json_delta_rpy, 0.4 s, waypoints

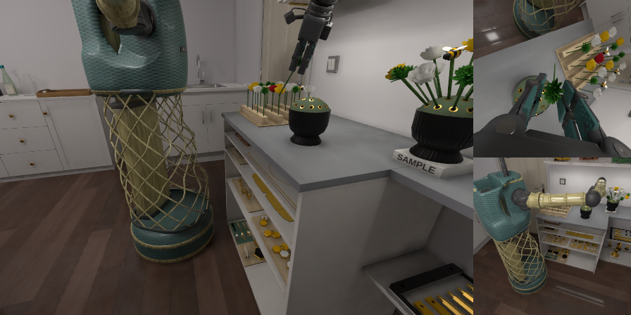R 756 -311 1147, -22 49 -85, 25 86 44, 31. Base. Camera 734 -1091 1146, -22 89 -40, 97 23 -1

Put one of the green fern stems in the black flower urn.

{"arm": {"position": {"x": 109.5, "y": -111.6, "z": -11.6}, "rotation": {"roll": 3.6, "pitch": 7.2, "yaw": -10.7}, "grip": 0.27}}
